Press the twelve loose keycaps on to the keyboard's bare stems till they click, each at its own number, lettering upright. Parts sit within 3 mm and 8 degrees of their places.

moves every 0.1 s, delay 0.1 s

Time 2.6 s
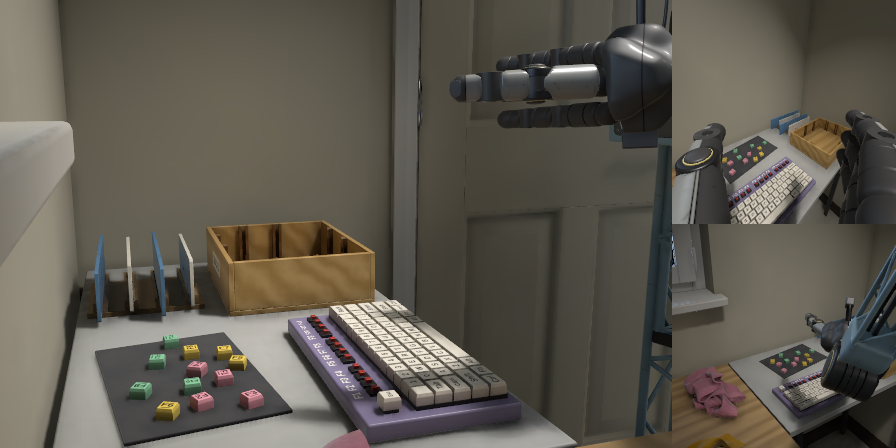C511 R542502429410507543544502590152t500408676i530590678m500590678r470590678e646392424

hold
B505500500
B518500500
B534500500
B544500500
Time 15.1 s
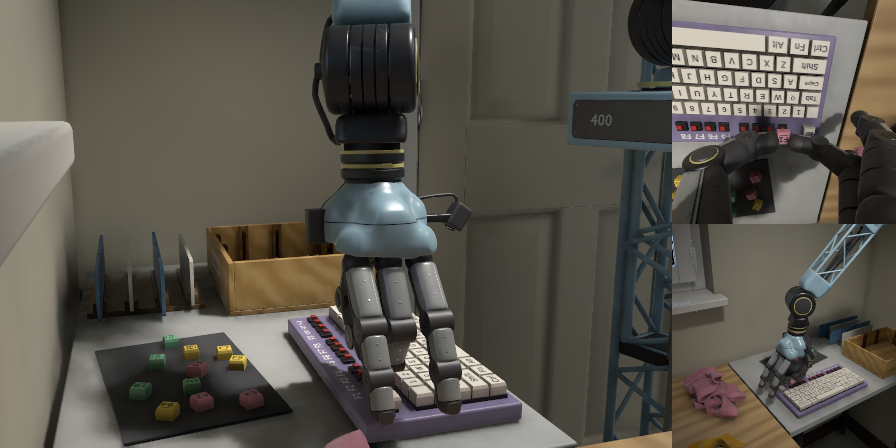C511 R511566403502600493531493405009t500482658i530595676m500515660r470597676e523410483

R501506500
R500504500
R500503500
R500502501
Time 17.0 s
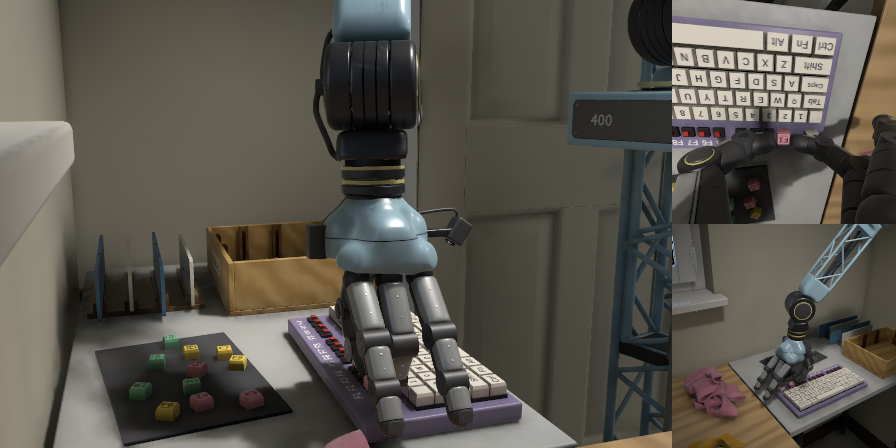C511 R511569403502600493531493405019t500478658i530618663m500520660r470617663e522412481

R499494501r500504497
R494491503500496500500i500503497
R488490506501492500500
R479493510501487500500
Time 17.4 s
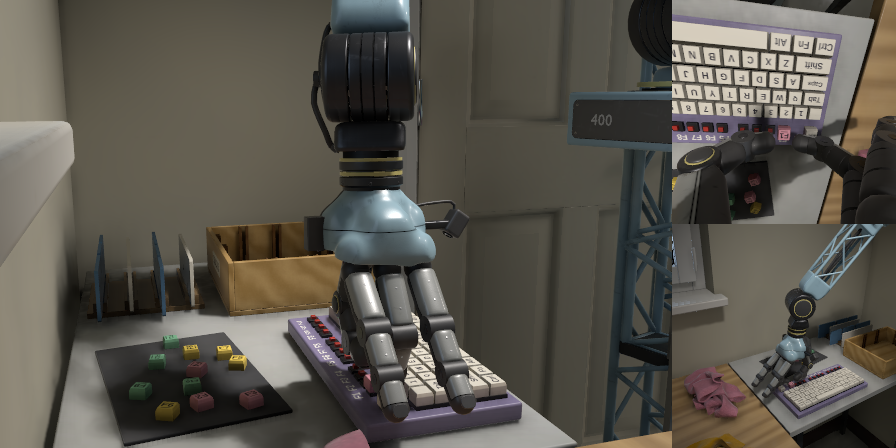C511 R510567403502600493534493406020t500477658i530621660m500520660r470625657e522411483

R471496513501482500500i500503497e487515526
R462498517501478501500e484521530
R455500521501475501500i500503497
R451501523501474501500i500503497
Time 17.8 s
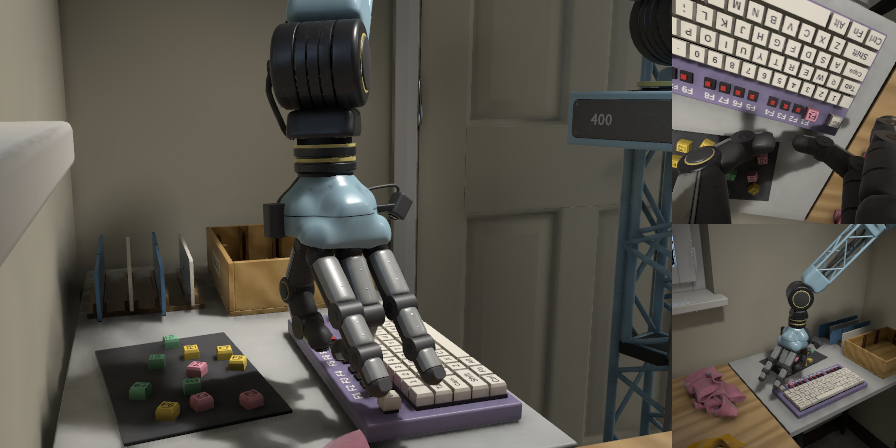C511 R498565409503600496557495418020t500477658i530619662m500520660r470625657e517416494

R449501524501474501500i500503497
R448500524501474502500i500506494
R449500523501474502500e491523520
R452501522501474502500e491525518
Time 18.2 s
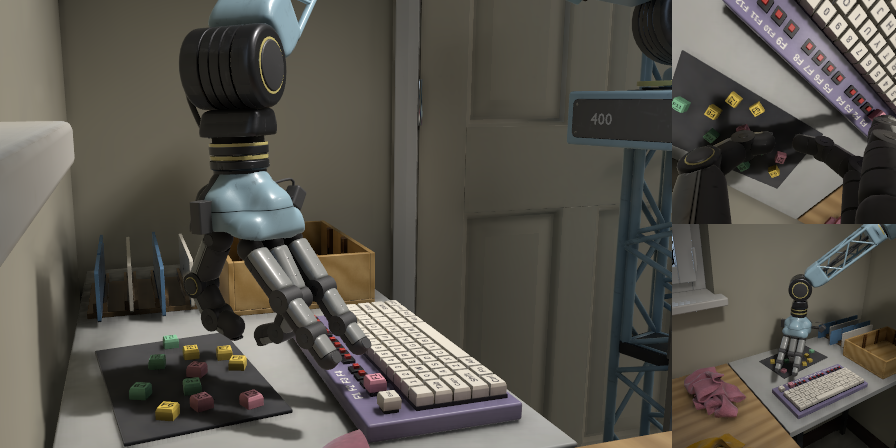C511 R475565419503600498585496447020t500477658i530617663m500520660r470625657e512427506

R456502521501474502500e493522515
R463505517501477503500e494520510
R471508513501482503500
R482509508500488502500
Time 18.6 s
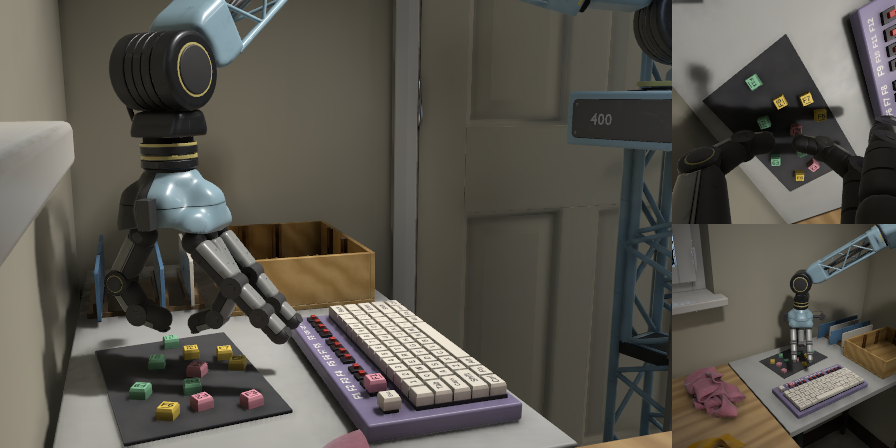C511 R456566428501600500598498482020t500477658i530619662m500520660r470625657e508438512

R489506505500493501500
R495503502500497501500
R499501500
hold
